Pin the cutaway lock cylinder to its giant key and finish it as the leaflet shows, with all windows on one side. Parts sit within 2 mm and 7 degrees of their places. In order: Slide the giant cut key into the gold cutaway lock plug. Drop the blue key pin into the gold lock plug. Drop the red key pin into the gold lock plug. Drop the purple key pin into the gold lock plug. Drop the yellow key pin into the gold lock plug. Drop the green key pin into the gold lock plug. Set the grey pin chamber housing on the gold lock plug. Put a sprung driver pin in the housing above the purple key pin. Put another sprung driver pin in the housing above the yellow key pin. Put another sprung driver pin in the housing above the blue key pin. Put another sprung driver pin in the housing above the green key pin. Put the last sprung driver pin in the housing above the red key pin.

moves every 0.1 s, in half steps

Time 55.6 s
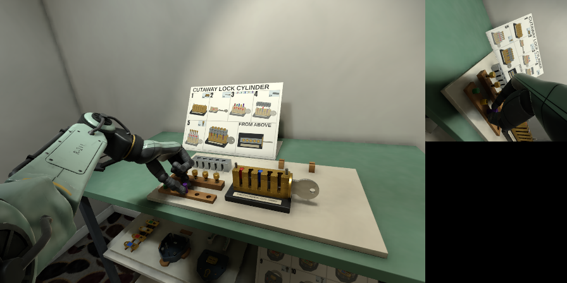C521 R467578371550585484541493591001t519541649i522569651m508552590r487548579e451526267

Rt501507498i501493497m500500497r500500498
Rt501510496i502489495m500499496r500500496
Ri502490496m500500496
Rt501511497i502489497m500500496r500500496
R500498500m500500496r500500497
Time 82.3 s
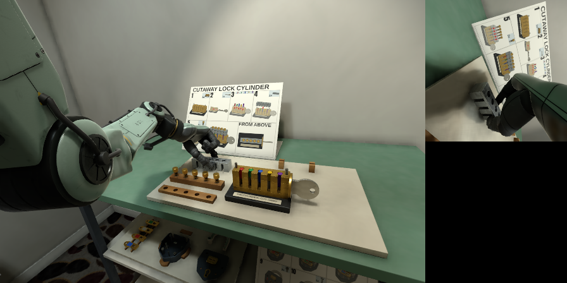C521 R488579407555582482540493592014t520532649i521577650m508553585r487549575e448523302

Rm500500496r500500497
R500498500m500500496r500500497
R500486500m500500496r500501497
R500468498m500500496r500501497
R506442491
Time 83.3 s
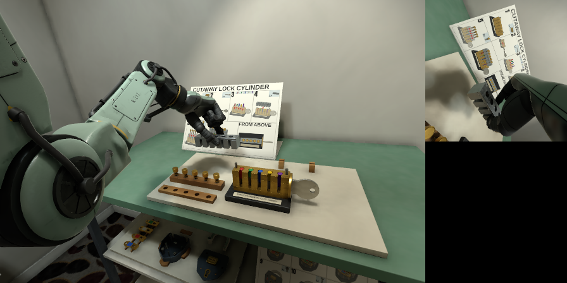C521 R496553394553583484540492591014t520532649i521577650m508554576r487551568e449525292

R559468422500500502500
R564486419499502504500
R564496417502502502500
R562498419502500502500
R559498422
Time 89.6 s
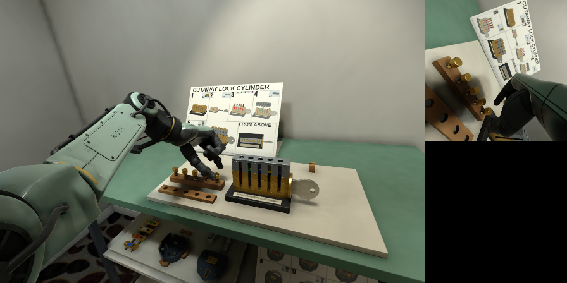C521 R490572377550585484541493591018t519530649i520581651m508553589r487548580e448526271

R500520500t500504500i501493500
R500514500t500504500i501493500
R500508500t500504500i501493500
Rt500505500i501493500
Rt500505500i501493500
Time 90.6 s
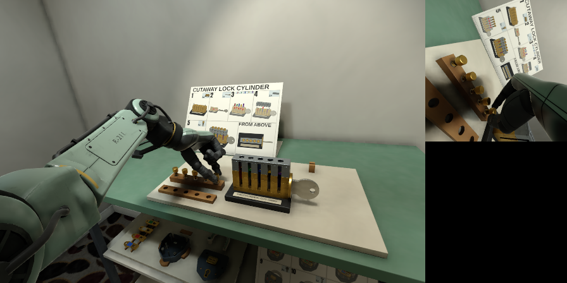C521 R490575377550585484541493591005t519537649i522569651m508553587r487548577e448526271

Rt501513497i502487496m500500496r500500496
Rm500500496r500500497
R500498500m500500496r500500497
R500488500m500500496r500501497
R500478500
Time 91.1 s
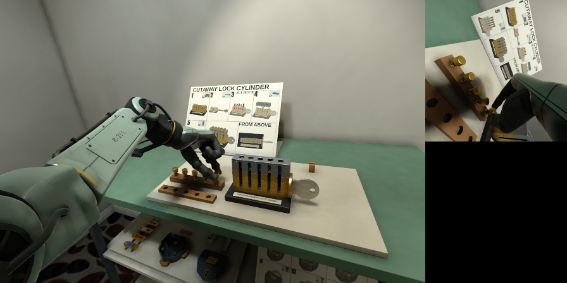C521 R490573377550585484541493591004t519537649i522568651m508552580r487549571e448526271

R500470500t502512497m500500496r500501497
R500460500
R502440498m500501497r500501498
R507422497
R513412495m500501499r500502498
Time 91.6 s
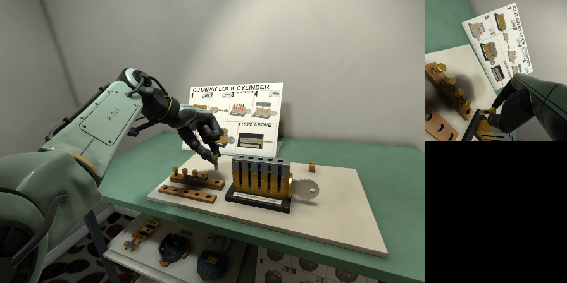C521 R491557377550585484541493591005t519537649i522568651m508553576r487551568e448526272

R522410492
R536422485
R552444476
R570470465
R584488458
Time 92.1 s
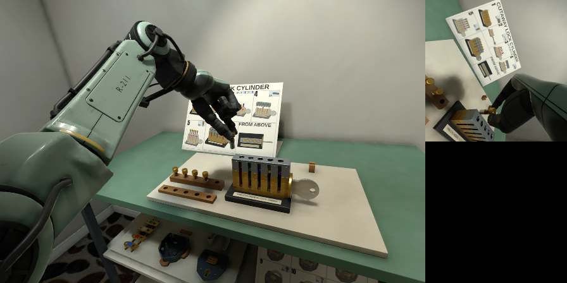C521 R505541370549585484541493591005t519537649i522568651m508554576r487552567e448526274

R589498457
R587500457
R580500459
R570500467
R550510478
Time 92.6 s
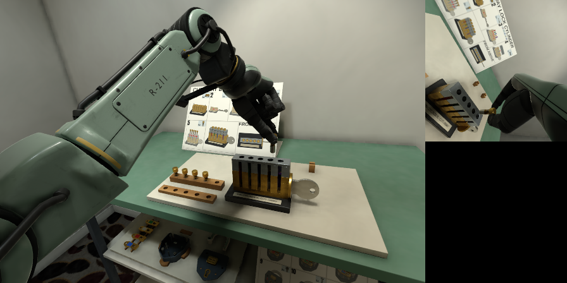C521 R527542359549585484541493591005t519537649i522568651m508554576r487552567e446526273

R530518486
R512518492
R502512498
R500506500
hold
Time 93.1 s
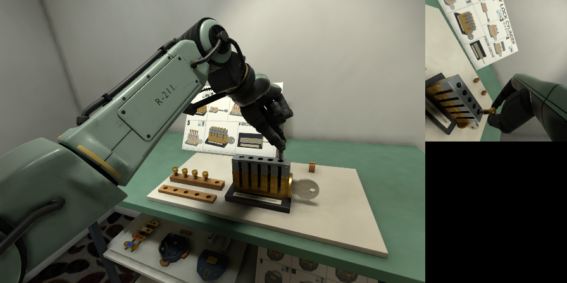C521 R530545358550585484541493591005t519537649i522568651m508554576r487552567e445526273

hold
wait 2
R500502500
R500506500
R500510500
R500510500
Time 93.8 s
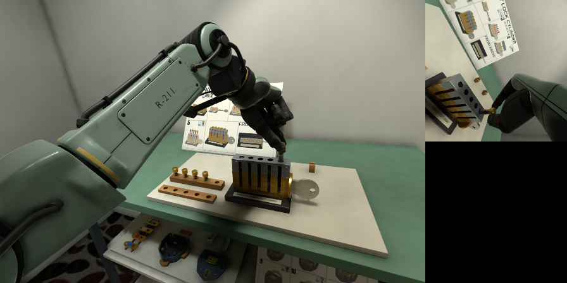C521 R530547358550585484541493591005t519537649i522568651m508554576r487552567e445526272

R500510500t503513497i502488496
R500510500
R500510500
R500510500
R500510500
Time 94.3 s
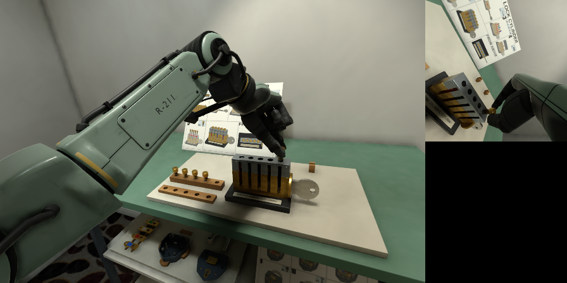C521 R530550358550585484541493591005t520537649i522568651m508554576r487552567e444526271

R500510500
R500510500
R500508500
R500508500
R500510502
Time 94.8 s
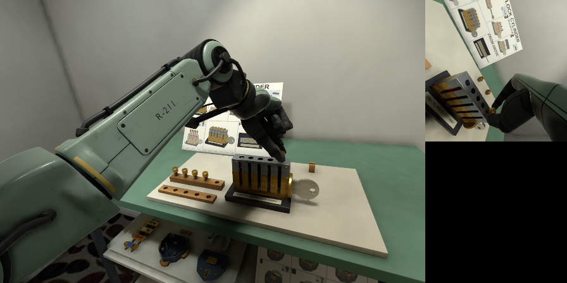C521 R530552358550585484541493591005t520537649i522568651m508554576r487552567e444526271

R500510502
R500508500
R500506500
hold
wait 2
R500500500t501506498i501494498
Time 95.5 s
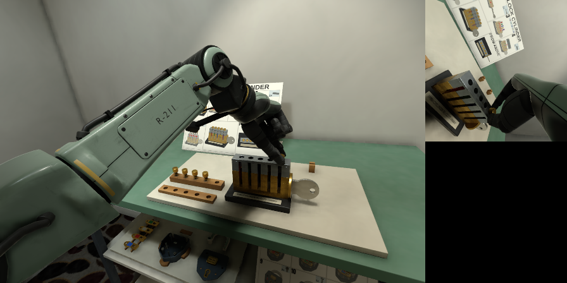C521 R530554358550585484541493591005t520537649i522568651m508554576r487552567e444526270

R500502500t501500500i500499500
Rt500499500i500501500
hold
Rt500499500i500501500
hold
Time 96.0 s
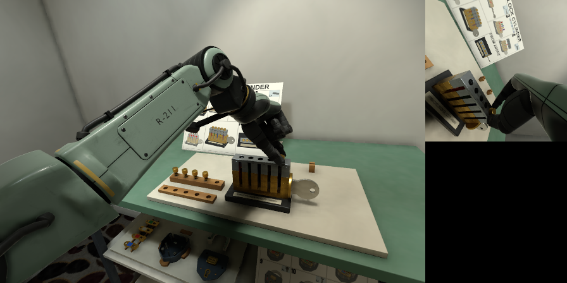C521 R530555358550585484541493591008t520535649i521570651m508554576r487552567e443526270

Rt500495500i499505500m500500501r500500501
R500498500t500493500i499510499m500501504r500498505
R498484502t500492500i499512499m500500506r500498506
R491470504t500492499i499511499m500499509r500499506
R470470514t500496500r500499506
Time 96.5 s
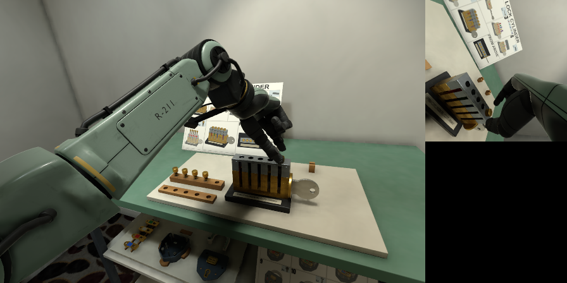C521 R529551358550585484541493591023t520526649i520583650m508553583r487550573e444526271

R446478526m500500503r500499506
R425488536t500501500m499500503r500499504
R412496541t500502499r500499502
R405500546
R404504548t500501500m500500501
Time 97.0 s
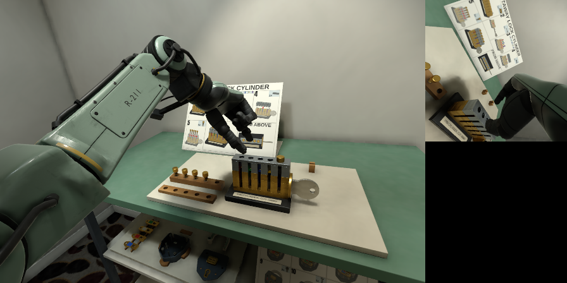C521 R508548368551585484541493591025t520526648i520586650m508553588r487548579e446526270

R407520546m500500501
R410538543
R423556537
R437570530
R458570518
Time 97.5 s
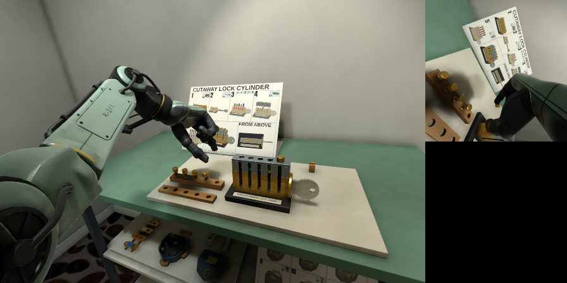C521 R487558379551585484541493591024t520526649i520587650m508553589r487548579e448526275

R478558510
R491538504
R498522500
hold
R500502500
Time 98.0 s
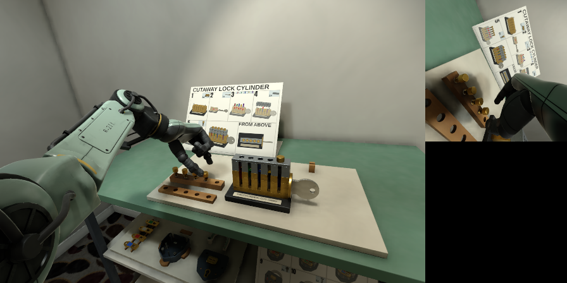C521 R482569381550585484541493591024t520526649i520587650m508553589r487548579e448526275

hold
hold
hold
R500508500t500503500i500498500
R498516500t500505500i500496500
R498520502
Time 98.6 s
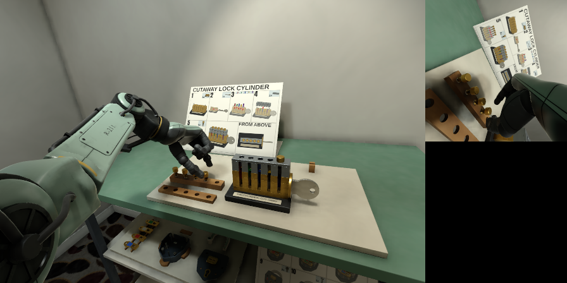C521 R482572381550585484541493591020t520530649i520584650m508553589r487548579e448526275

R500520502t499504500i500496500
R500516500t499504500i500496500
R500508500i500496500
R500504500t500504500i500496500
Rt500504500i500496500
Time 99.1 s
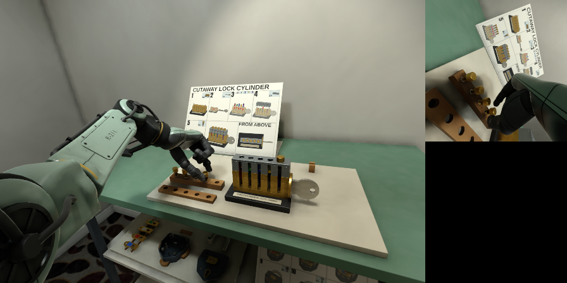C521 R482575381550585484541493591011t519535649i520579650m508553589r487548579e448526275

Rt500504500i500496500
Rt500504500i500496500
Rt500504500i501495500
Rt500504500i501495500
Rt500500499i500499500
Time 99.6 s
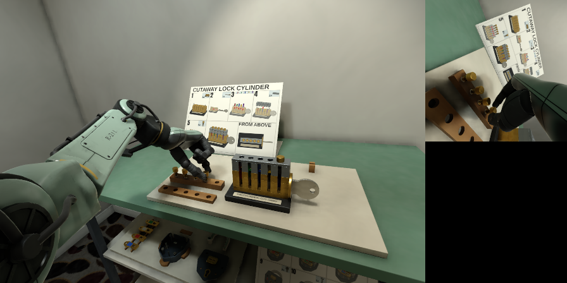C521 R482575381550585484541493591005t519539649i521574651m508553589r487548579e448526275

Rt500504499i500496499m500500499
Rt501509497i501492497m500500496r500500497
Rt501512497i501489497r500500496
Rm500500496
R500498500m500500496r500500497
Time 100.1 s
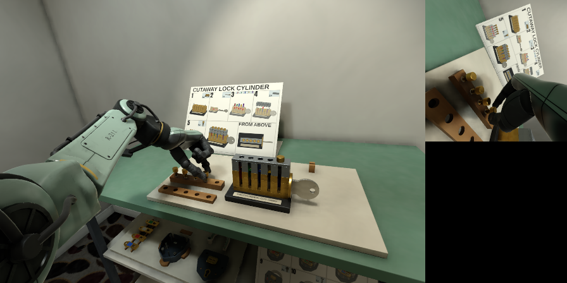C521 R482575381550585484541493591003t519540648i521573650m508553585r487548576e448526275

R500488500m500500496r500500497
R500476500i502490497m500500496r500500497
R500464500m500500496r500501497
R502454498r500501497
R513434495m500500497r500501497
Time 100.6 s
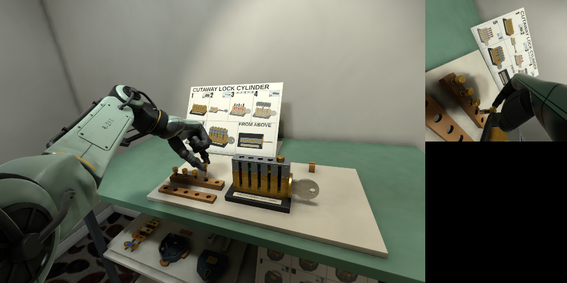C521 R482565381550585484541493591003t519540648i522572650m508553579r487549570e448526275

R527416489
R541410482m500501498r500501498
R552414476
R568432469
R581452462t502511497m500500499r499502499
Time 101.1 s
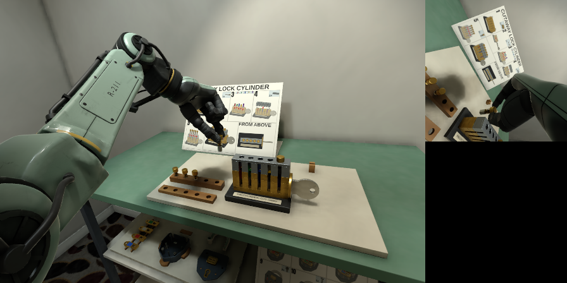C521 R497543374549586484541493591004t519540648i522572650m508554576r487550568e448526275

R589474457
R591492453
R589500453
R580502459
R559510471
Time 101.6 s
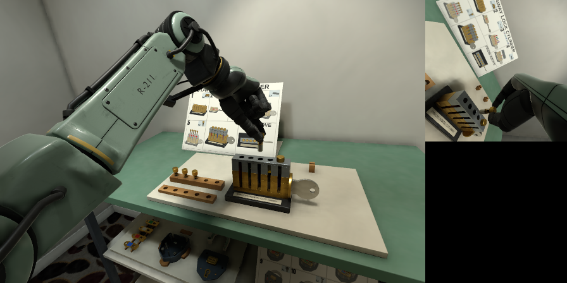C521 R521542362549586484541493591004t520541648i522572650m508554576r486552567e446526272

R538518483
R518518491
R505514497
R498508500
hold
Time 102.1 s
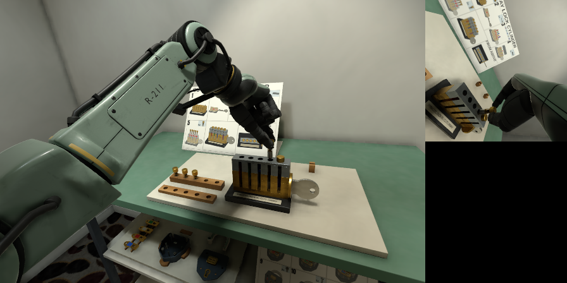C521 R524545360550585484541493591004t520541648i522572650m508554576r486552567e445526271

R500500500
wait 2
R500500500
R500504500
R502508500
R502510500
R500510500
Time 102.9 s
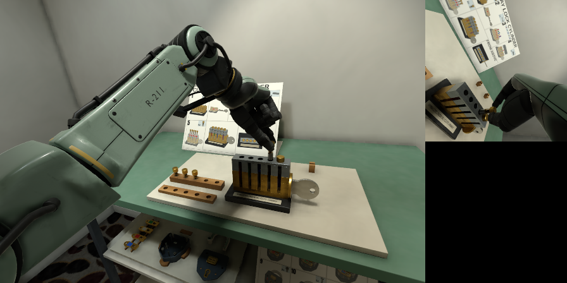C521 R524547360550585484541493591004t520541648i522572650m508554576r486552567e445526271

R500510500
R500510500
R500508498
R500508500
R500510500
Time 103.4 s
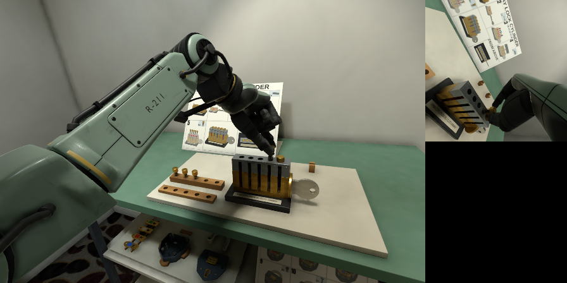C521 R524550360550585484541493591004t520541648i522572650m508554576r486552567e444526270

R500510500
R500510500
R500510500
R500510500
R500510500
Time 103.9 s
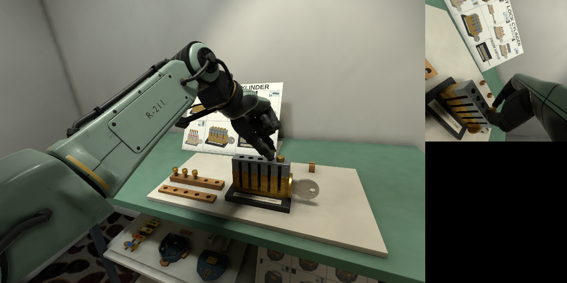C521 R524552360550585484541493591004t520540648i522572650m508554576r486552567e444526270

R498508500
R498508500
hold
hold
hold
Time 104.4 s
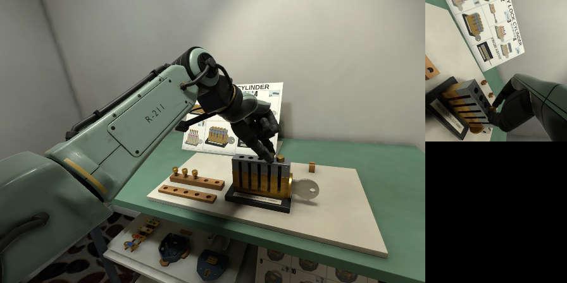C521 R524554360550585484541493591004t520541648i522572650m508554576r486552567e443526269

R500502500t501505499i501495499
Rt500499500i500499500
Ri500501500
hold
Rt500500499i500501500
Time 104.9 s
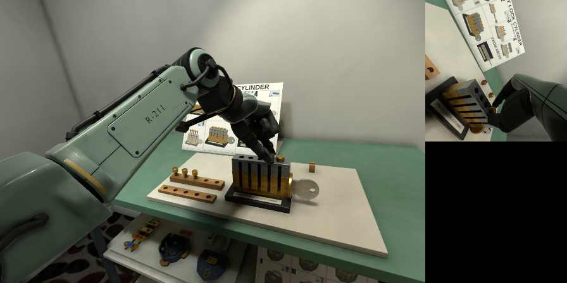C521 R524554360550585484541493591006t520539649i522574651m508554576r486552567e443526269

Rt500499500i500501500
R500500500t500495500i499505500m500500501r500500501
R500498500t500491500i499508499m500500502r500498505
R500488500t500490500i498510499m500498508r501497508
R495474503t500492500m500499505r501497508
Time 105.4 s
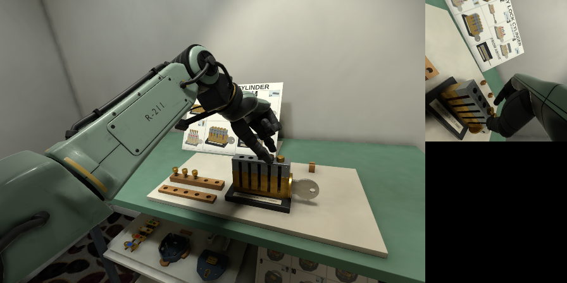C521 R524552360550585484541493591020t520529648i520584650m508553581r486549574e443526269

R480470510i499504500m500499509r500499506
R459474520m500500503r500499504
R436486532m500500503
R420496541m500500503
R415500544m500500503r500500501
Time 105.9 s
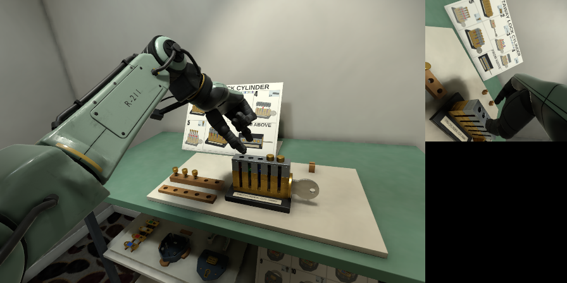C521 R508548368550585484541493591024t520526648i520586650m508552587r487548579e446526270

R413504543m500500503
R414516541
R416528540
R421538537
R426548534
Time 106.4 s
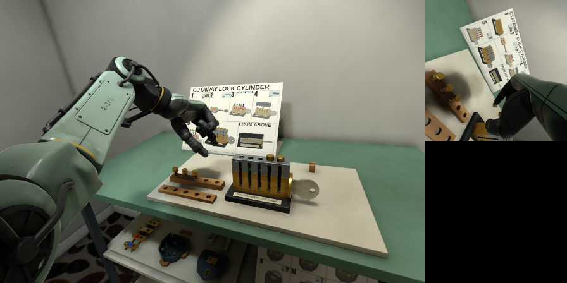C521 R485555379551585484541493591024t520526648i520586650m508552589r487548580e448526275

R432554531
R443554527
R464550517
R482542509
R493528503
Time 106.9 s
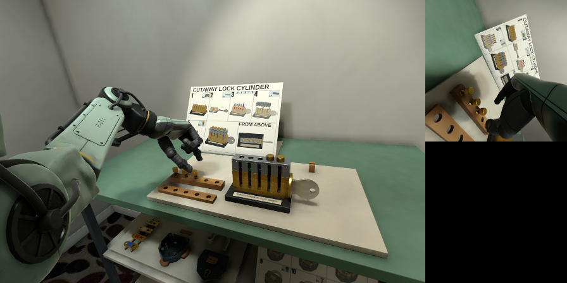C521 R474568385550585483541493591024t520526648i520586650m508552589r487548580e448526280

R498514500
hold
hold
hold
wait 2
R500508500t500503500i500498500
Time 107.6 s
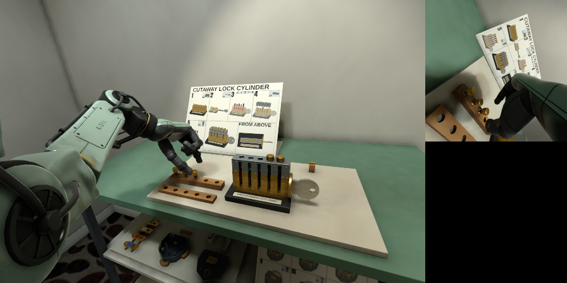C521 R474569384550585484541493591024t520526648i520586650m508552589r487548580e448526279

R500518500t500504500i500496500
R500522500t500504500
R500520500t499504500i500496500
R500514500i500496500
R500508500t500503500i501496500
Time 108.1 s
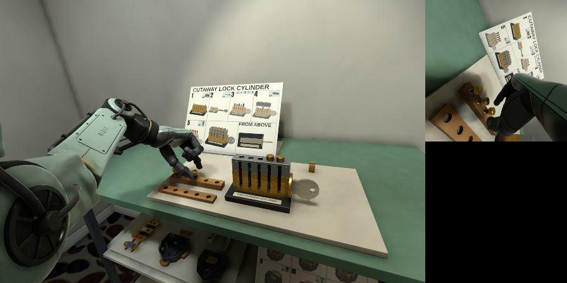C521 R474574385550585484541493591016t519532648i520581650m508552589r487548580e448526279

Rt500503500i500496500
Rt500504500i500496500
R500500500t500504500i500496500
Rt500504500i500496500
Rt500504500i501496500
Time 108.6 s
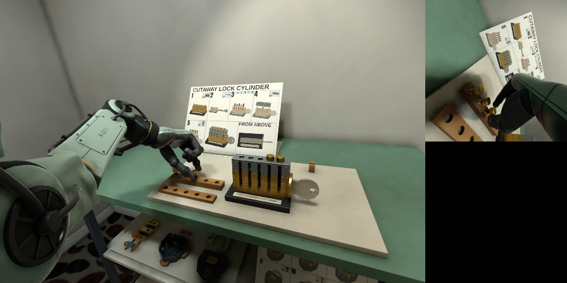C521 R474575385550585484541493591009t519536648i521576650m508552589r487548580e448526279

Rt500504500i501496500
Rt500504500i501495500
Rt500502499i500498499
Rt501506498i501494498m500500498r500501498
Rt501510497i501490497m500499496r500500496
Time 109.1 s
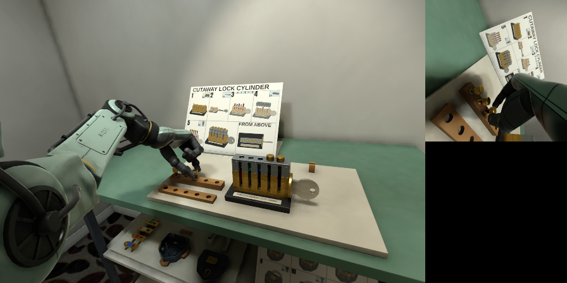C521 R474575385550585484541493591004t519539649i521573650m508552589r487548580e448526279

Rt501510497i501490497
R500498500t501511497i501490497m500500496r500500496
R500488500m500500496r500500497
R500476500m500500496r500500497
R500464500m500500496r500501497
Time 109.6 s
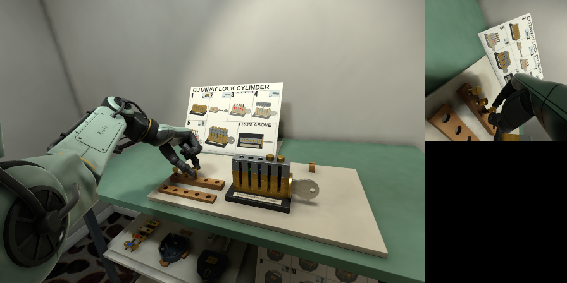C521 R474572385550585484541493591003t520540648i521572650m508552582r487548573e448526279

R502454498
R516438493m500500496r500501497
R536426485
R554424474m500501497r500501497
R568426469500502500500
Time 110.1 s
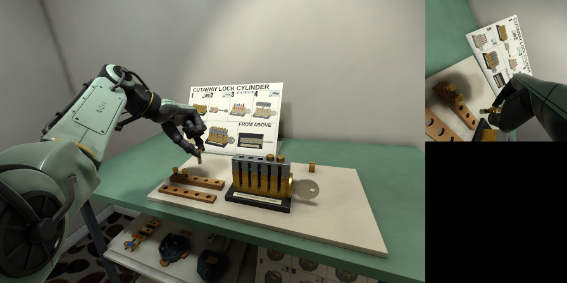C521 R481554381550585484541493591003t520540648i521572650m508552577r487550569e448526278

R577434465
R581444462m500501499r500501499
R586462459
R589480455
R589492455
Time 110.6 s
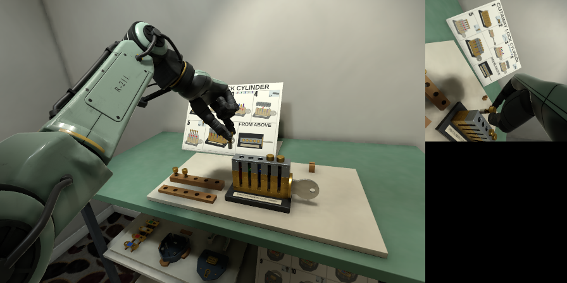C521 R504541370549586484541493591004t520540648i521572650m508554576r486551567e447526274

R582500460
R559510469
R537518481
R518518491
R505516497
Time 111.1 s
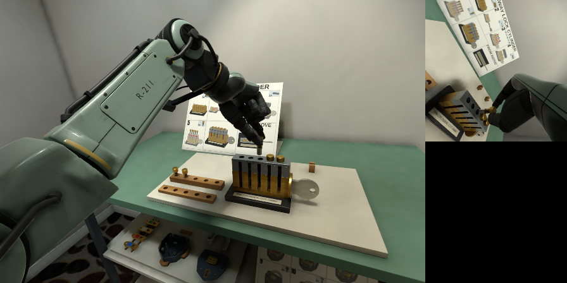C521 R519544363549586484542493591004t519540648i521572650m508554576r486551567e445526271

hold
hold
hold
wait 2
R500502500
R502506502
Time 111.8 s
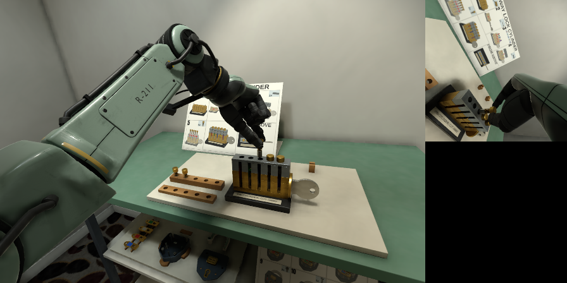C521 R519546363550585484542493591004t519540648i521572650m508554576r486551567e445526271

R502508502
R500510500
R500510500
R500510500
R500510500
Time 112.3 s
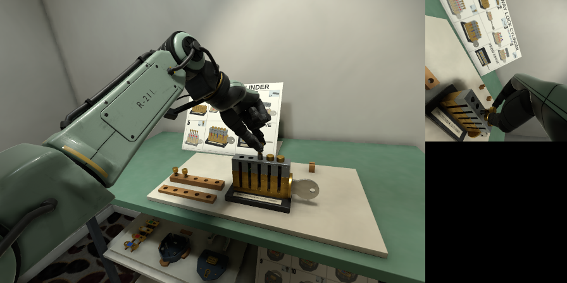C521 R519548363550585484542493591004t519540648i521572650m508554576r486551567e445526270

R500510500
R500510500
R498510500
R498510500
R500510500
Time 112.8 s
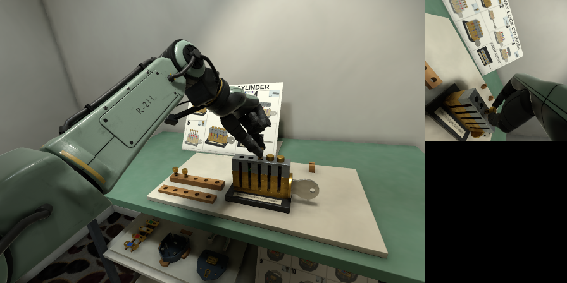C521 R519551363550585484542493591004t519540648i521572650m508554576r486551567e444526269

R500510500
R500510498
R500508498
R500508500
R500506500
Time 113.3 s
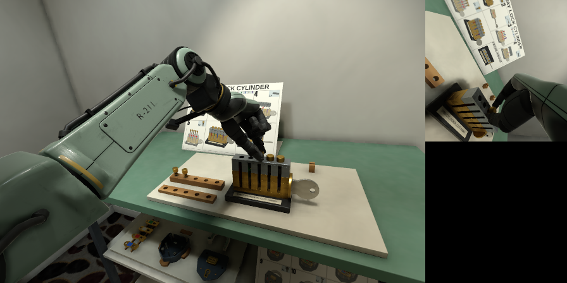C521 R519553363550585484542493591004t519540648i521572650m508554576r486551567e444526268

hold
hold
R498502500t501508498i501492498
Rt500503499i500497499
R500502500t500499500i500501500
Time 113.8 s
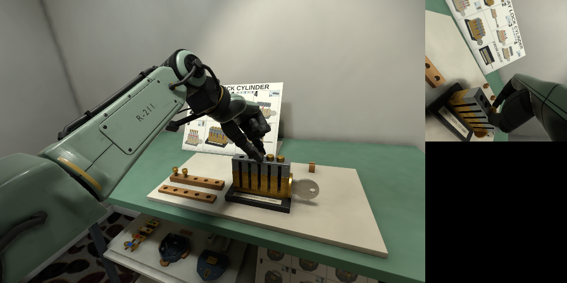C521 R519554363550585484542493591005t519539648i521572650m508554576r486551567e444526268

hold
Rt500499500i500501500
Rt500499500
Rt500497500i499503500
R500496500t500494500i499507500m500499503r500499504
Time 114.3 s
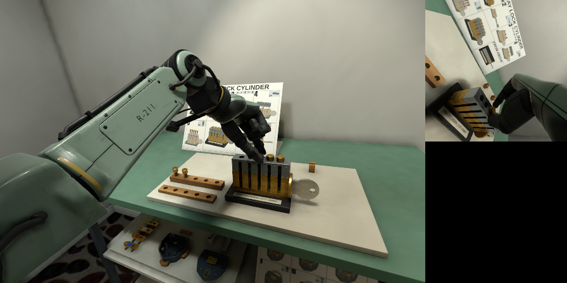C521 R519554363550585484542493591009t519536648i521575650m508554576r486551567e444526268

R498486502t501491500i499510500m500499505r500499506
R493474503t500491500i499509500m500497507r500499506
R477470512m500500508r500499507
R459474522m500500508r500499506
R436486532m499502505r500499505
